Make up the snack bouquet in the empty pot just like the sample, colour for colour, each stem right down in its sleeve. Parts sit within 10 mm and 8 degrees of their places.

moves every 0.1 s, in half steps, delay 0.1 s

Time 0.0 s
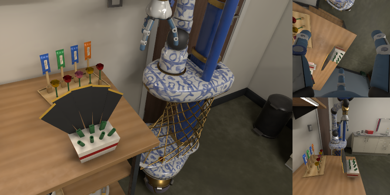C539 R521594457499600500546500411142t500418647i571541647m429541647e557539529

hold
R500500500500510500500t500506500i495497500m505497500
R500500500500528500500t500512500i490494500m510494500
R500500500500552500500t500511500i490494500m510494500
R500498500500576500500t500509499i491495499m509495499
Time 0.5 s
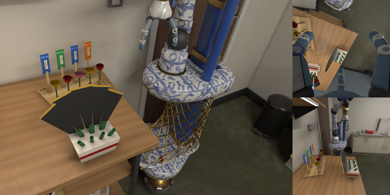C539 R521594457499600500527500404127t500429647i562536647m438536647e557539529

R500498500500594500500t500506500i491495500m509495500
R500500500500606500500t500505500i490495500m510495500
R498500500500610500500t500506500i490494500m510494500
R500500500500610500500t500507500i490494500m510494500
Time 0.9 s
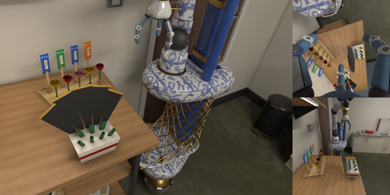C539 R521594457499600500464500407108t500435647i552531647m448530647e558539528

R500500500500612500500t500508500i490494500m510494500
R500500500500612500500t500508500i490494500m510494500
R500500500498610500500t500508500i490494500m510494500
R500500500498610500500t500508500i490494500m510494500
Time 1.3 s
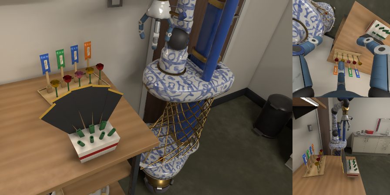C539 R521594457499600500407499463084t500444647i541524647m459524647e558539528

R500498502500608500500t500509500i489494500m511494500
R500498502500608500500t500510500i489494500m511494500
R500500500500594500500t500512500i495497500m505497500
R500500500500576500500t500512500i495497500m505497500
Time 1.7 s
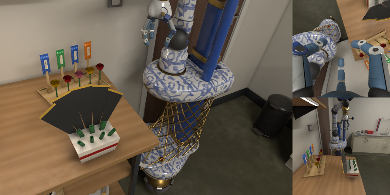C539 R521594457499600500411499546055t500457647i528516647m472516647e559539528

R500500500500554500500t500512500
R500500500500534500500t500504499i494496498m506496498
R500500500500518500500t500514495i479488491m521488491
Rt500504500i499500500m501500500
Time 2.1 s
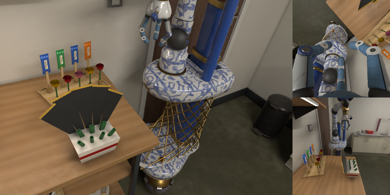C539 R521594457499600500428499569042t500467646i524514646m476514646e559539528

Rt500511497i489494496m511494496
Rt500497502i510506504m490506504
hold
hold
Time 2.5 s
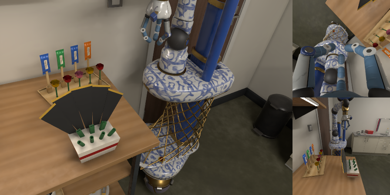C539 R521594457499600500429499570033t500473645i520512645m480512645e559539528

Rt500498501e499490504
Re499478504
Re501470504
R500502500i501500500e502466502
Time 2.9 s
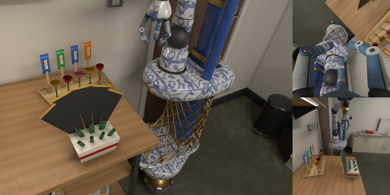C539 R521594457499600500429499570040t500471646i524514646m476514646e559537528

Re502464502
R500500502e500466502
Re500472502
R500498500e500480502
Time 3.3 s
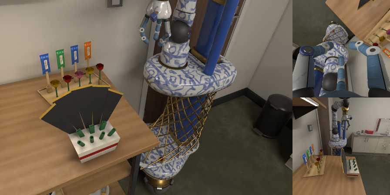C539 R521594457499600500429499570041t500471646i525514646m476514646e559528528

Re500488500
hold
hold
R496500499
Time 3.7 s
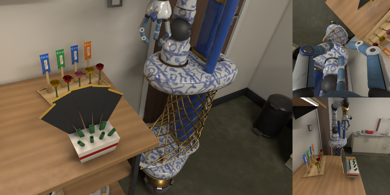C539 R521594457499600500429499570041t500471646i525514646m476514646e559526528

R477508497502500500500
R453520492506500499500
R427534483508500500500
R410542478510500500500
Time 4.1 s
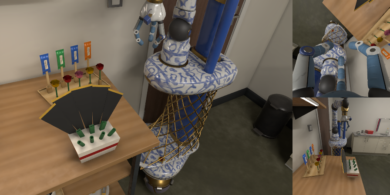C539 R512598455500600504429497570041t500471646i525514646m476514646e554527521

R405546477510500500500
R405548475511500502500
R404548473511500502500
R402548474509500502500
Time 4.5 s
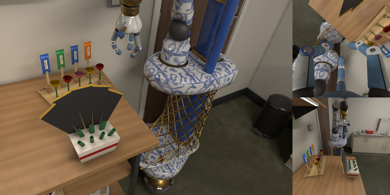C539 R491608450501599512429492570041t500471646i525514646m476514646e540531505

R401546476507500503500
R401544478507500503500
R400540480505500503500
R397538485503498503500
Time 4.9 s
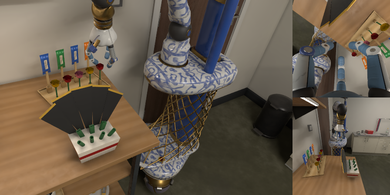C539 R473616446500599517429488569041t500471646i525514646m476514646e529538494

R394532492
R393526496500500502500
R393520505
R392516513499498504500
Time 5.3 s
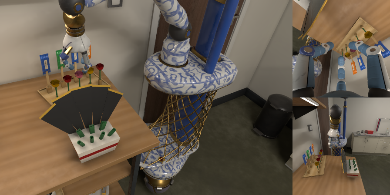C539 R451623444500598519429487569041t500471646i525514646m476514646e514551486

R395516526495498505500
R400518538
R410516556493500504500
R419512570491500504500
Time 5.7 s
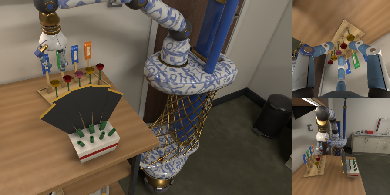C539 R427627453498599515429488569041t500471646i525514646m476514646e497569486

R428504585491500504500
R433502588491500504500
R438502585490500502500
R443500580490500502500
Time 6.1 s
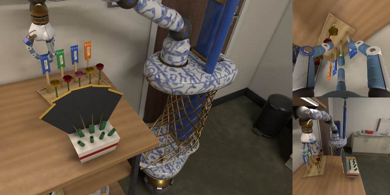C539 R414628468496600509429491570041t500471646i525514646m476514646e492570494

R458502562
R474504540497500503500
R488502519
R495500507
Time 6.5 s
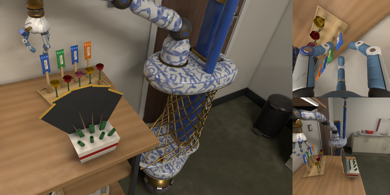C539 R406629480495600505429493570041t500471646i525514646m476514646e486574502

R500500500500500500500
hold
R502500502
R507508505500502500500
R510520508
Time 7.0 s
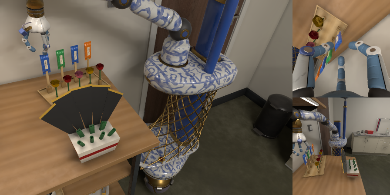C539 R406629480495600504429493570041t500471646i525514646m476514646e486573502

R508534507500502500500
R503546503
R500556502
R502558500t500502500i499499500m501499500
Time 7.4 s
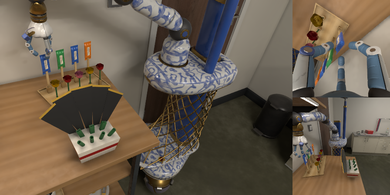C539 R407636482495600504430494571041t500471646i525514646m476514646e488570503

R505548497t500503499i496498499m504498499
R507534494t500501500i499500500m501500500
R505516495t500502499i496498499m503498499
Rt500500501i501501501m499501501
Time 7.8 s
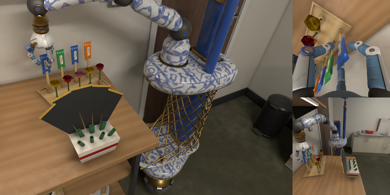C539 R408646481495600505430494571037t500473646i523513646m478513646e488571502

hold
Rt500501501i499499501m501499501
Rt500505500i496497500m504497500
Ri495497500m505497500
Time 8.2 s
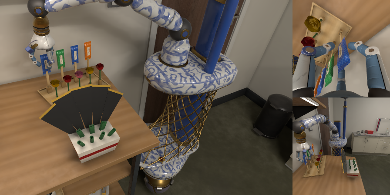C539 R408647481495600504430493571036t500474647i523513647m478513647e488571502

Rt500505500i495497500m505497500
Rt500505500i499500500m501500500
Rt500505500
R500500500t500505500i500500499m500500499
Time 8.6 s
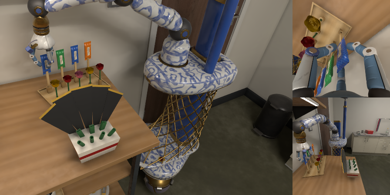C539 R408646481495600504430493571027t500481647i520511648m480511648e488571502

Rt500505500
Rt500505500
Rt500505500
Rt500505500
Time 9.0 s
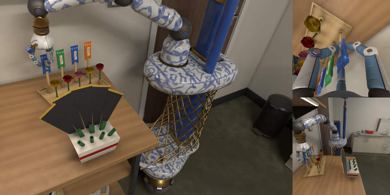C539 R408647481495600504430494571024t500487647i520512647m480512647e488571502

Rt500501499i498499499m502499499
Rt500503498i494496498m506496498
Rt500506496i490494495m510494495
Rt500508496i488493495m512493495
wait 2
R500478500
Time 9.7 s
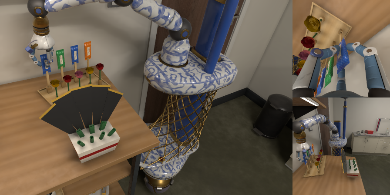C539 R408647481495600504430494571020t500489646i519511646m482511646e488571502

R500456500
R500442500m510494495
R501440496
R502444471505502505500
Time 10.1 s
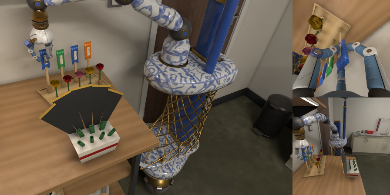C539 R408639481495600504430493571020t500489646i519511646m482511646e488569502

R504448442510502510500
R515454417513502514500
R527460406512502516500
R541462403512502516500
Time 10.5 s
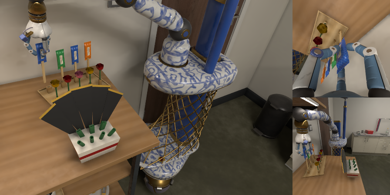C539 R410627468488599511432483571020t500489646i519511646m482511646e493569492

R552464407510504516500
R562460415510504516500
R568452424507502515500
R570442434505502515500
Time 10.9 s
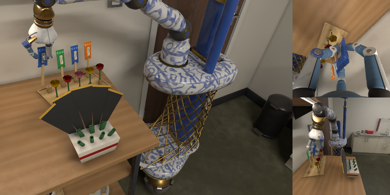C539 R419620451478596518436472571020t500489646i519511646m482511646e501565484

R569434442503502514500
R571430448501502512500
R571430450498502511500
R570432446496502509500
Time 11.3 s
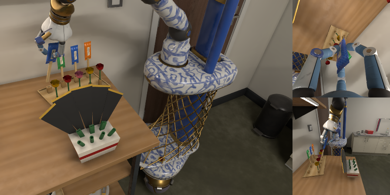C539 R434606438468592521440463571020t500489646i519511646m482511646e514557478

R569434442493502508500
R570442436491502504500
R574450435491502504500
R581464438488504503500
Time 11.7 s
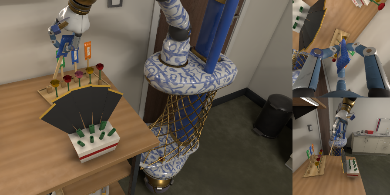C539 R449592425463591517443463574020t500489646i519511646m482511646e523554475

R588476444486504501500
R595500465484502499500
R599526487481502498500
R596546510480502494500
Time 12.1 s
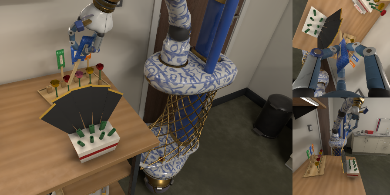C539 R467588414462592509446470578020t500489646i519511646m482511646e533549475

R587560524480504492500
R575572535478504492500
R566580541478504490500
R550584543479502490500
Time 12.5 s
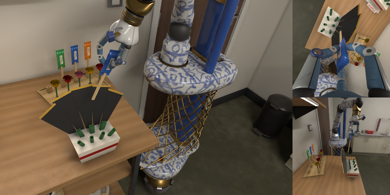C539 R486600417465593495447484583020t500489646i519511646m482511646e546535491

R533584538481502490500
R515570523486502491500
R503548512491502494500
R497526503
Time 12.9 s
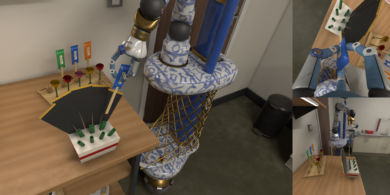C539 R494617423470594483447499585020t500489646i519511646m482511646e549531501

Ri490493495m510493495
hold
hold
R495504495500500498500
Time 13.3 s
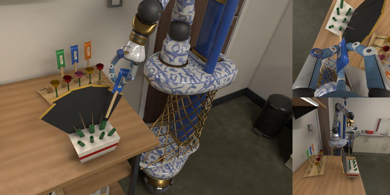C539 R494621424471594481448501585020t500488646i519510646m482510646e548531501

R490508492
R492512491
R495510495
R495512497
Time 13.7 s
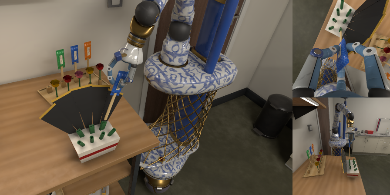C539 R492623422472594481448502585020t500488646i519510646m482510646e547532499

R495518497
R493526495
R491530494
R491532494
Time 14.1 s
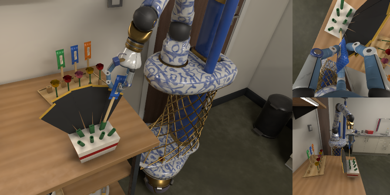C539 R491627421472594481448502585020t500488646i519510646m482510646e546533497

R492528493498500500500
R497514497
R500504498
R500500500
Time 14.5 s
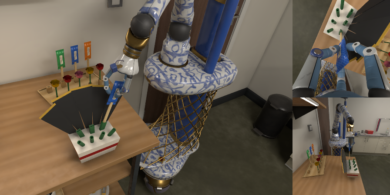C539 R490632420472594480448503585020t500488646i519510646m482510646e545535493

hold
Rt500506497i493495497m507495497
Rt500502499i497498499m502498499
Rt500499500i501500500m499500500
Rt500499500i501501500m499501500
Rt500498500i502501500m499501500
Rt500498500i502501500m498501500
Rt500492500i505503500m495503500
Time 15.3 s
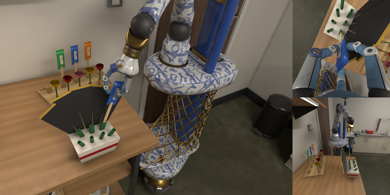C539 R490632420472594480448503585024t500486646i521512646m480512646e545535493

Rt500489500m494503500
Ri503502500
Ri499500500m499501500
R500496502t500495500i500501500m499501500
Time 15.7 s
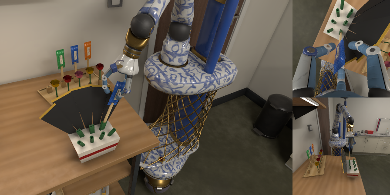C539 R490632420472594480448503585039t500476646i525514647m475514646e545535493

R505480505
R511462512m501500500
R514446516
R516434519502496500500
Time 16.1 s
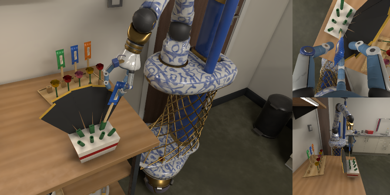C539 R491626422472594480448503585042t500472647i525515647m475515646e546533496

R516430529504490499500
R512434545504484501500t500497500i503501500m497501500
R500456567504476501500t500495500i504502500m496502500
R490484586506472501500t500496500
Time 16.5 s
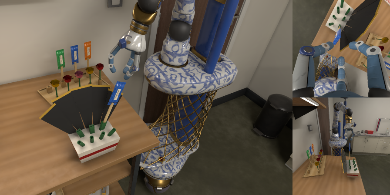C539 R494612429473594479440501580044t500470647i526515647m474515646e549529507

R479510594509468502500
R475524595511466502500
R476530589511466502500
R475532585511464502500
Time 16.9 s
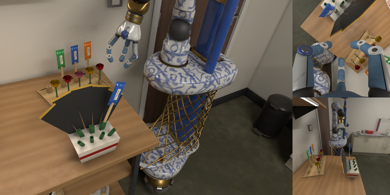C539 R490615449477595479423495564050t500467647i528517647m472517646e552527520

R474534579511464502500
R475534577511464502500
R473536575511464502500
R470538572513464501500
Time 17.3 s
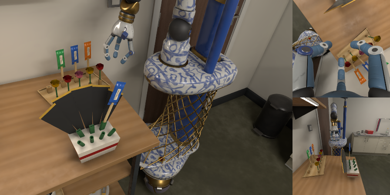C539 R485622466481596480409490540050t500467647i529517647m472517646e553527525

R468540572513464501500
R466538573513464501500
R463536575511464502500
R459538578511464502500
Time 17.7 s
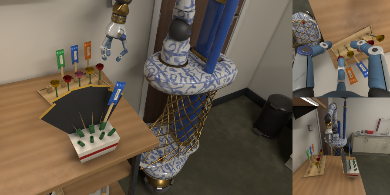C539 R478631482485597483402488514050t500467647i529517647m472517646e550527523

R456542581513464501500
R456548579512464499500
R458556572510468500500
R462562561508474500500
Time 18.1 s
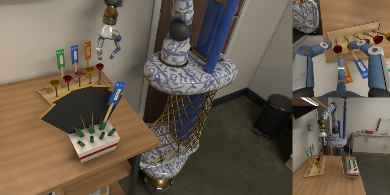C539 R469640499489599487402488488050t500467647i529517647m472517646e541529517

R476554542506482501500
R489542523506490501500
R495522507
R500506500500498502500
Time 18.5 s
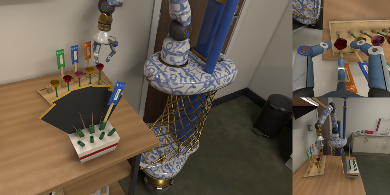C539 R465651506491599490404489476050t500467647i529517647m472517646e529533512

R500500500
hold
R500502500
R499518496
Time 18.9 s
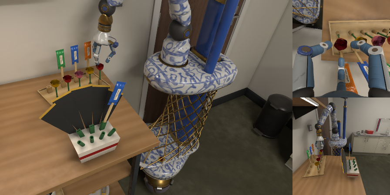C539 R465651506490599490404488475050t500467647i529517647m472517646e529533512

R501532496500498502500t500503500i498498500m502499500
R499534496t500502499i497498499m503498499
R500526498t500506499i492496498m507496498
R500514500t500501500i499500500m501500500
